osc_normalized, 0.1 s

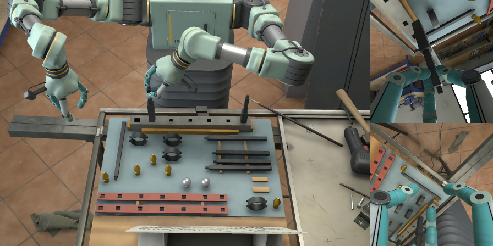R 484 -339 276, 0 0 -100, -99 -17 0, 46, tips 0 -31 147, 27 16 147, -26 15 147. L 366 -121 238, 4 -60 -80, 100 8 -1, 5, tips 0 16 146, 7 -6 144, -2 -6 145. Base. Camera 1276 20 1186, -64 -2 -77, -4 100 0

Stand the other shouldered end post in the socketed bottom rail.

[0.000, 0.000, 0.000, 0.000, 0.000, 0.000, 0.35, 0.000, 0.000, 0.000, 0.000, 0.000, 0.000, 0.000, 0.000, 0.000, -0.037, -0.073, -0.025, 0.000, -0.004, 0.006, 0.65, 0.000, 0.000, 0.000, 0.000, 0.000, 0.000, 0.000, 0.000, 0.000, 0.000, 0.000, 0.000]
